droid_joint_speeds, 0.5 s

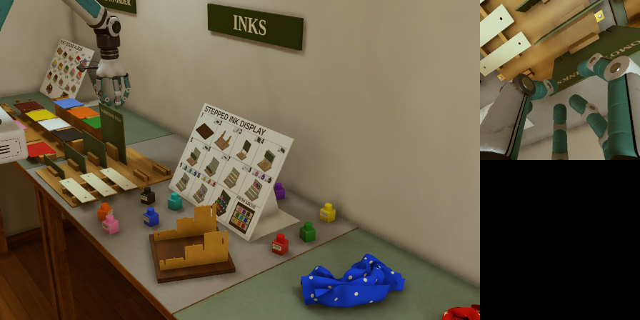R joints -29 31 97 0 52 21, 548 275 1100, 0 -1 -100, 99 14 0, 23, tips 0 -18 147, 44 -15 147, 12 17 147, -12 17 147, -44 -14 146. Torso joints 823. Base. Camera -112 -1412 1617, 53 75 -38, 82 -57 0

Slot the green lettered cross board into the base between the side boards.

[-0.16, 0.21, -0.32, 0.00, 0.11, 0.32, 0.85, 0.000, 0.000, 0.000, 0.000, 0.000, 0.000, 0.000, 0.000, 0.000, 0.000, 0.000, 0.000, 0.000, 0.000, 0.000, 0.000, 0.000, 0.000, 0.000]
